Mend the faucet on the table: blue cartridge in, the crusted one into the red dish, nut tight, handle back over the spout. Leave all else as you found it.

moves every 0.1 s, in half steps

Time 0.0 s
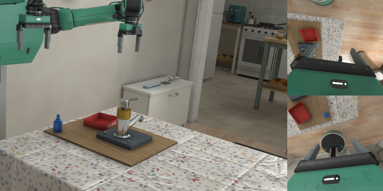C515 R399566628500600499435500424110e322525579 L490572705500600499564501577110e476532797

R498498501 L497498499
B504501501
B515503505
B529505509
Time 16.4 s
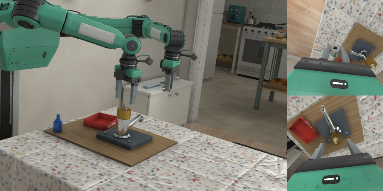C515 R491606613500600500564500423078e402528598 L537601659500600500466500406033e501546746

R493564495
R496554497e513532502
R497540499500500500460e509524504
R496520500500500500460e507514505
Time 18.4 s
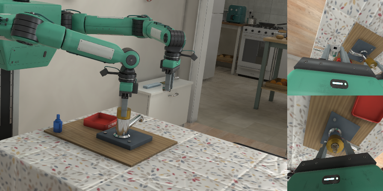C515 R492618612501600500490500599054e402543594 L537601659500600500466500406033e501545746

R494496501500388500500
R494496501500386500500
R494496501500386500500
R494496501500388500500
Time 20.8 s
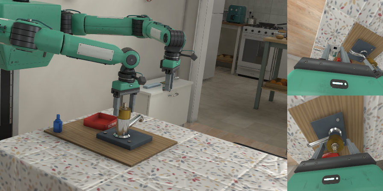C515 R491617612500600500426500433075e401549593 L537601659500600500466500406033e501545746

R497498499499618498500e506492506
R497498499499620498500
R496496500502620499500
R496498500502618499500
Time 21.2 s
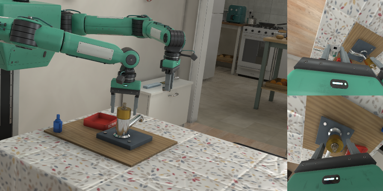C515 R491617612500600500401500517075e401547593 L537601659500600500466500406033e501545746

R497498499500618500500
R498498501500618500500
R498498501500618500500e505490509
R497498499500618500500
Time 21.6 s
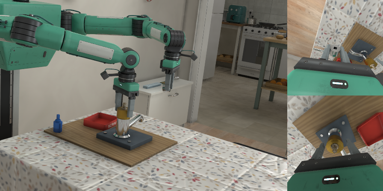C515 R491617612500600500451500587075e401545593 L537601659500600500466500406033e501545746

R497496499500618500500
R496498500500618500500
R496498500500618500500
R497498499500618500500
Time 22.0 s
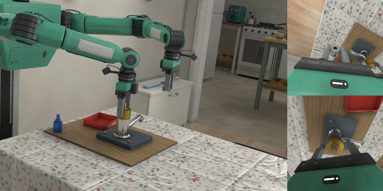C515 R491617612500600500538500593075e402542594 L537601659500600500466500406033e501545746

R497498499500618500500
R497498499500620500500e509488511
R497496499500618500500
R497496499500618500500
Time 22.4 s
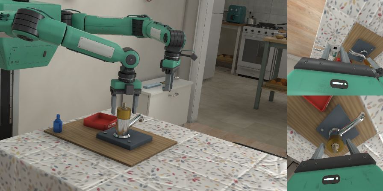C515 R491617612500600500596500528075e402539595 L537601659500600500466500406033e501545746

R496498500500614500500
R497498502500596500500
R497498499500570500460
R497498499500538500460
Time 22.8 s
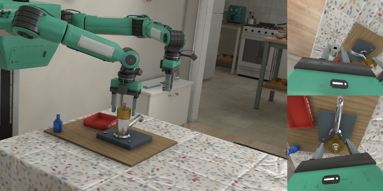C515 R491617612500600500594500465060e403537596 L537601659500600500466500406033e501545746

R497498499500512500460
R497498502500500500460
R497498502500492500490
R497498502500450500490
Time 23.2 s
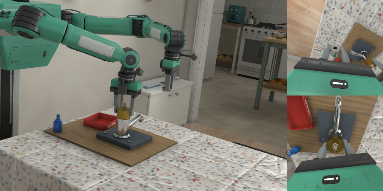C515 R491617612500600500595500469054e403537596 L537601659500600500466500406033e501545746

R497498502500404500490
R497498502500384500500
R495498503500380500500
R495498503500380500500
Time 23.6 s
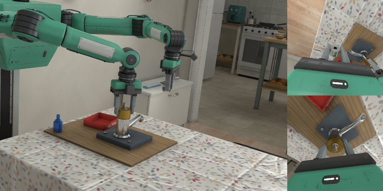C515 R491617612500600500586500552054e402540595 L537601659500600500466500406033e501545746

R495498503500380500500
R494498501500380500500e503512501
R494498501500380500500
R494498501500380500500
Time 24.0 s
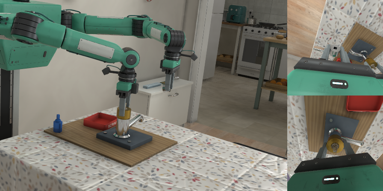C515 R492617612500600500513500599054e402542594 L537601659500600500466500406033e501545746

R494498501500380500500
R494498501500380500500
R494498501500380500500
R494498501500380500500
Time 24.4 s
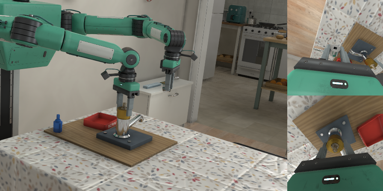C515 R491617612500600500431500572054e401545593 L537601659500600500466500406033e501545746

R494498501500380500500
R494498501500380500500
R496498500500380500500
R496498500500380500500e506506506
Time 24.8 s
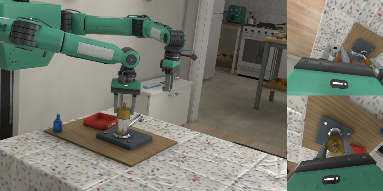C515 R491617612500600500400500490054e401547593 L537601659500600500466500406033e501545746

R496498500500380500500
R496498500499380498500
R496498500499386498500
R496498500500408500500
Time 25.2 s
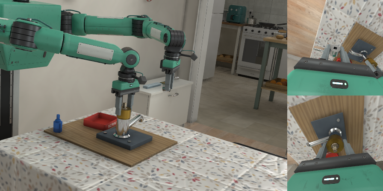C515 R491617612500600500443500418054e401548593 L537601659500600500466500406033e501545746

R496498500500434500500
R497498502500464500500
hold
hold
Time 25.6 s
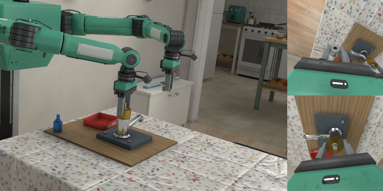C515 R491617612500600500463500407054e401549592 L537601659500600500466500406033e501545746

R497498502500500500522
hold
hold
hold
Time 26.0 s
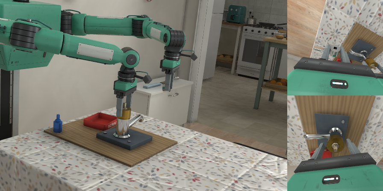C515 R491617613500600500464500407076e401549593 L537601659500600500466500406033e501545746

R497498499500510500500
R497498499500550500500
R497496499500594500500
R497496499499614498500
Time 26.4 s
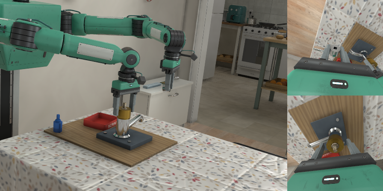C515 R491617612500600500425500434076e401548593 L537601659500600500466500406033e501545746

R497498499499618498500e506490506
R497498499500618500500
R497498499502618499500
R497500499502620499500
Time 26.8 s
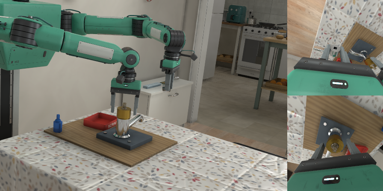C515 R491617612500600500402500518076e401546593 L537601659500600500466500406033e501545746

R496498500500620500500
R497496502500618500500
R498496501500618500500
R497498499500618500500
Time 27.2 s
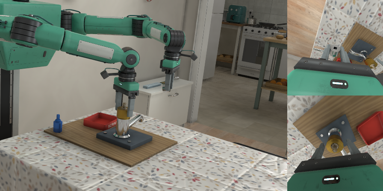C515 R491617612500600500453500588076e401545593 L537601659500600500466500406033e501545746

R497498499500618500500
R496498500500618500500e508488510
R496498500500618500500
R497498499500618500500
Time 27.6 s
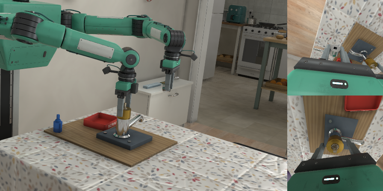C515 R491617612500600500540500592076e402542594 L537601659500600500466500406033e501545746

R497498499500618500500
R497498499500618500500
R497498499500618500500
R497498499500618500500
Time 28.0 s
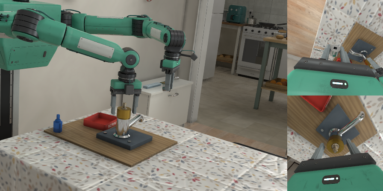C515 R491617612500600500597500526076e402540595 L537601659500600500466500406033e501545746

R496496500500614500500
R496498500500594500500
R498498501500570500460
R497498499500538500460
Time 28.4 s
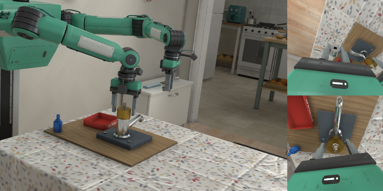C515 R491617612500600500593500463059e402537596 L537601659500600500466500406033e501545746

R497496499500512500460
R496498500500500500460
R496498500500490500490
R496498500500450500490e505506504
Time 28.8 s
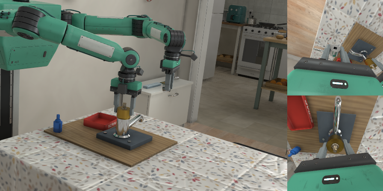C515 R491617612500600500595500469054e402537596 L537601659500600500466500406033e501545746

R496498500500406500490
R496498500500384500500
R496498500500380500500
R496498500500382500500
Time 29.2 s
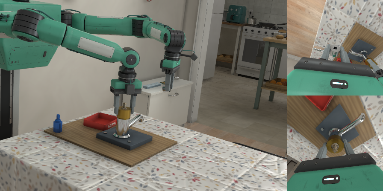C515 R491617612500600500586500551054e402540595 L537601659500600500466500406033e501545746

R496498500500382500500
R496498500500382500500
R496498500500382500500
R496498500500382500500
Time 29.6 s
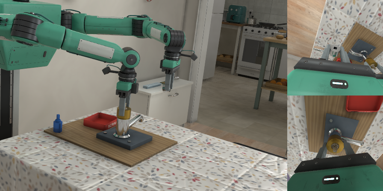C515 R491617612500600500514500599054e402543594 L537601659500600500466500406033e501545746

R496498500500382500500e501512502
R496498500500380500500
R496498500500380500500
R496498500500382500500
